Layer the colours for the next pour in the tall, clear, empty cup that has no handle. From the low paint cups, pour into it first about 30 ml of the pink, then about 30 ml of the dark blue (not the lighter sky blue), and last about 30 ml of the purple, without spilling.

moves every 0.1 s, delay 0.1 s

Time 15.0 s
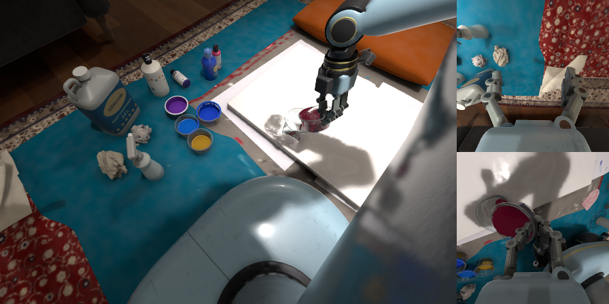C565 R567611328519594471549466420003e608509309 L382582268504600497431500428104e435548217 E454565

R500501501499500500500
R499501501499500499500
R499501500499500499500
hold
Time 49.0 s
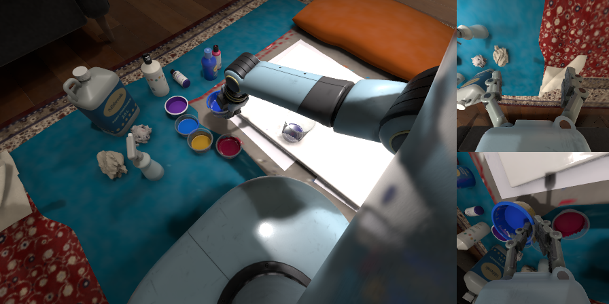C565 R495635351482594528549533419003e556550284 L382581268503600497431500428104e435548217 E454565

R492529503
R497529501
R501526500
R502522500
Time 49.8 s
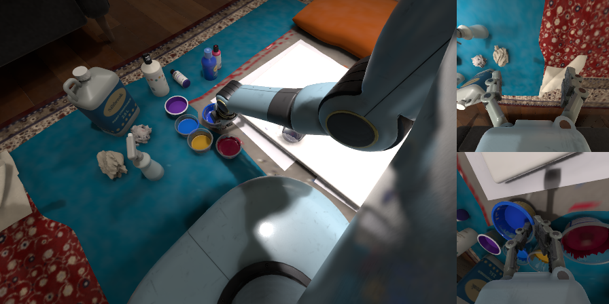C565 R492653352482594529549534420003e545551290 L382582268504600497431500428104e435548217 E454565

R500503500
hold
hold
hold
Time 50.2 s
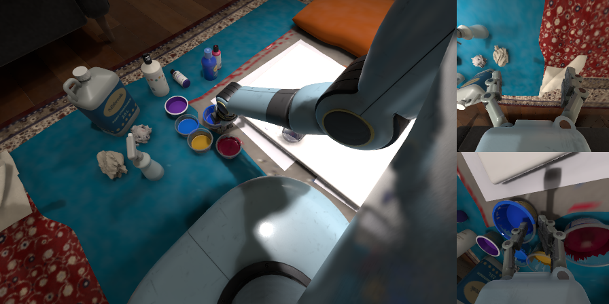C565 R492654352482594529548534419024e545551290 L382582268504600497431500428104e435548217 E454565

hold
R501498499
R502494498
R502488496
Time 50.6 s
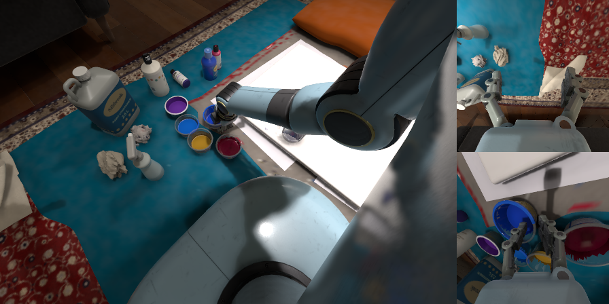C565 R492653352482594529548534419024e546551289 L382582268504600497431500428104e435548217 E454565

R502483495501499500500
R496481498502495500500
R489482503502491499500
R478486510504486498500
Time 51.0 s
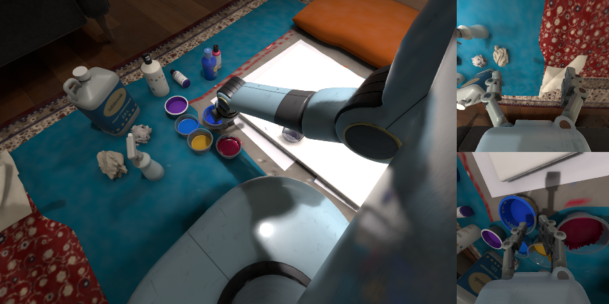C565 R492645350481593530552536422024e550551284 L382582268504600497431500428104e435548217 E454565

R468491516506481498500
R460496521507476498500
R456499525508474497500
R458501524508476497500
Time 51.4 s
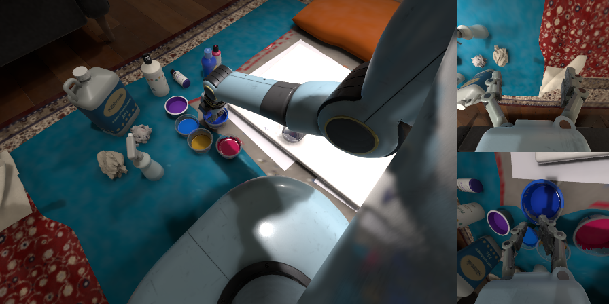C565 R477641358474591532574539446024e539551291 L382582268504600497431500428104e435548217 E454565

R465501519507480498500
R475501513504485499500
R484500509503490500500
R493501505
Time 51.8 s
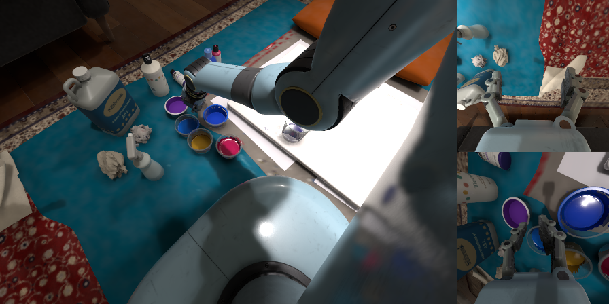C565 R463641365468589532587541471024e530550298 L382582268504600497431500428104e435548217 E454565

R498501501500499500500
hold
hold
R499505501500500500497
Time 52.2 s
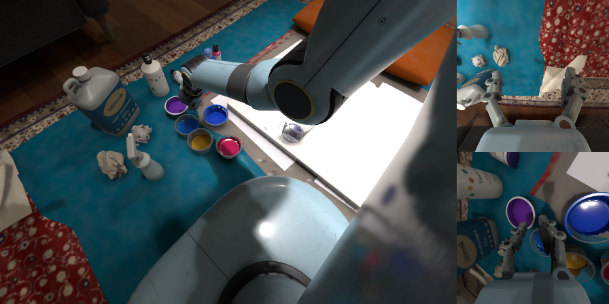C565 R462641366468589532587541474024e529550299 L382582268504600497431500428104e435548217 E454565

R498509503500500500496
R495514505501500501500
R494518505
R494518505
